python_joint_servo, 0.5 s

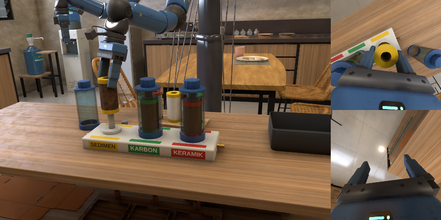R joints -7 35 79 0 -114 7, 621 -149 294, 0 0 -100, 0 100 0, 94. L joints 35 27 76 5 -86 162, 566 526 207, 28 8 -96, 28 -96 0, 56. Torso joints 830. Base. Camera 732 1419 409, -35 -88 -32, -92 39 -4
right.servo_j([-0.121, 0.616, 1.380, 0.000, -1.997, 0.121])
right.gripper.move(0.094)
left.servo_j([0.605, 0.464, 1.328, 0.092, -1.508, 2.824])
left.gripper.move(0.056)
torso.move(0.830)
base.move(0.000, 0.000, 0.000)

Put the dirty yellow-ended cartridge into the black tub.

right.servo_j([-0.121, 0.614, 1.384, 0.000, -1.998, 0.121])
left.servo_j([0.615, 0.502, 1.531, 0.093, -1.751, 2.850])
left.gripper.move(0.047)
